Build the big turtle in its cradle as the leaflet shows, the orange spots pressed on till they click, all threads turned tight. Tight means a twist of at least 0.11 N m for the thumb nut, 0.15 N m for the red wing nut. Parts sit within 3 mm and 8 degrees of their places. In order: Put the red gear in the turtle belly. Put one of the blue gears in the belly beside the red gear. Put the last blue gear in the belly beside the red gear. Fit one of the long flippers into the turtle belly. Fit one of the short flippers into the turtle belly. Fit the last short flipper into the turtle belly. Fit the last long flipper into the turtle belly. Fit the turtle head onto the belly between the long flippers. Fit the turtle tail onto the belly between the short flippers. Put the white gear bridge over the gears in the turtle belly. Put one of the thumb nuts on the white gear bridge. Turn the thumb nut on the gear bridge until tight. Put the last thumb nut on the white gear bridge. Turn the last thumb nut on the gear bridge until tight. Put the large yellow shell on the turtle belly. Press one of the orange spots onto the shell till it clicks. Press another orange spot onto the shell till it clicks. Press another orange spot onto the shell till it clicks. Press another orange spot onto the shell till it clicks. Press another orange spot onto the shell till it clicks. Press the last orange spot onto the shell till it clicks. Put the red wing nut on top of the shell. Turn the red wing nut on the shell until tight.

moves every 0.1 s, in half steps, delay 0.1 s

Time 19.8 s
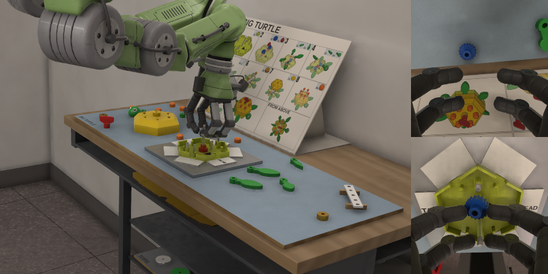C519 R504622601488599491558500418019t518480631i518515631m482513629r482487629e473561540 L512618665514599507453500588035t518526631i518475631m482475630r482525630e441567616

Rt500504498i500495498m500498499r500502499
Rt500506498i500492497m500495498r500505498
Rt500507497i500490495m500494497r500506497
R501498496 L499496496
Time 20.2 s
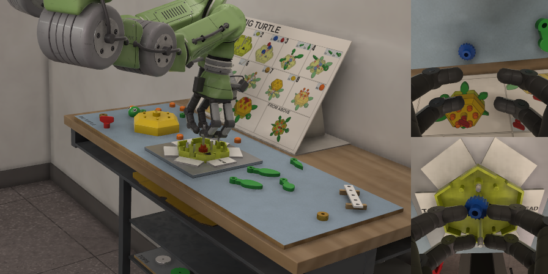C519 R504622601488599491558500418019t518480631i518516631m482511628r482489628e472561540 L512618665514599507453500588035t518526631i518475631m482475630r482525630e441567617

Rt500506497i500491496m500499499r500501499
R501500496t500505497i500493497m500501501r500499501
Rt500504497i500494497m500503501r500497501
Rt500504498i500495498m500504502r500496502
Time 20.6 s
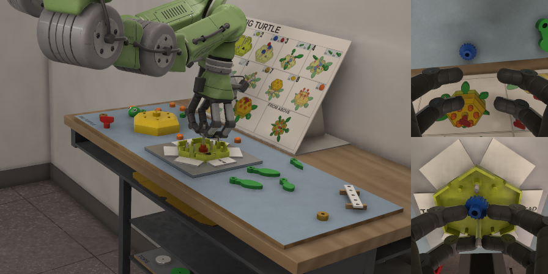C519 R504622601488599491558500418019t518480631i518515631m482510627r482490627e473561540 L512618665514599507453500588035t518526631i518475631m482475630r482525630e441567616

R499498498t500503498i500496498m500504502r500496502
Rt500502499i500497499m500503502r500497502
R501500498
R501504498t500503498i500496498
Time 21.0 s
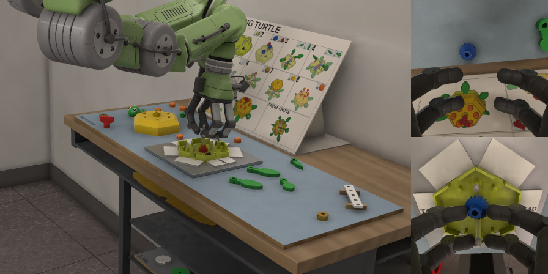C519 R504622601488599491558500418019t518480631i518515631m482513629r482487629e473561540 L512618665514599507453500588035t518526631i518475631m482475630r482525630e441567616

R501508498t500504498m500499499r500501499
R499512498i500495498m500498499r500502499
R499516498t500505497i500493497m500497498r500503498
R499518498r500503499
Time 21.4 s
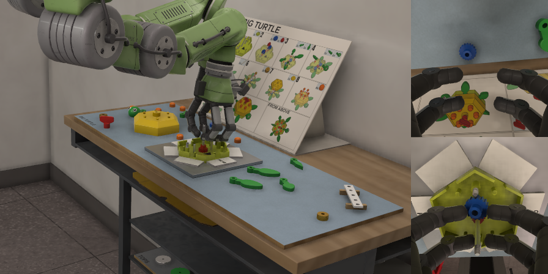C519 R505625601488599491557500418020t518480630i518516631m482512629r482488629e473562540 L512618665514599507453500588035t518526631i518475631m482475630r482525630e441567616

R497522495500500500500t500506498i500491496m500497499r500503499
R498522493t500507498i500489495m500496498r500504498
R499518496
Ri500491497m500498499r500502499
